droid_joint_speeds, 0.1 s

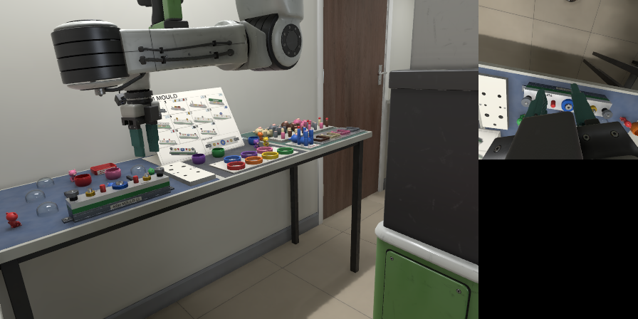R joints -102 88 92 123 -88 -90 129, 585 226 967, -1 0 -100, -49 87 0, 43. Torso joints 407. Base. Camera -286 469 1171, 82 -50 -27, -53 -85 -7

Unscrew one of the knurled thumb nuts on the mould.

[0.68, -0.12, -0.20, -0.24, 0.00, -0.20, 0.64, 0.55, -0.073, 0.000, 0.000, 0.00]
